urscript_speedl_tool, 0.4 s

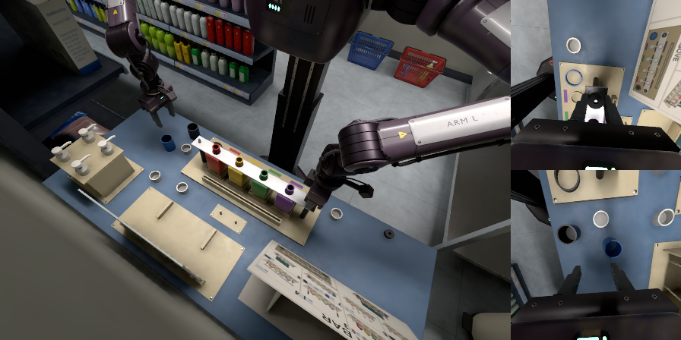R -301 619 609, 0 100 0, -53 0 -85, 56. L 189 588 278, -3 100 3, -53 0 -85, 29. Base. Camera 719, 4 84 54, 100 -4 0

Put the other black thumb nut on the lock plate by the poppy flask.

speedl(in_tool([-0.001, 0.000, 0.000, 0.00, 0.00, 0.00]), a=5) # right
rq_move(126) # right
speedl(in_tool([0.000, 0.000, 0.001, 0.00, 0.01, 0.00]), a=5) # left
rq_move(160) # left
set_base([0.000, 0.000, 0.000])
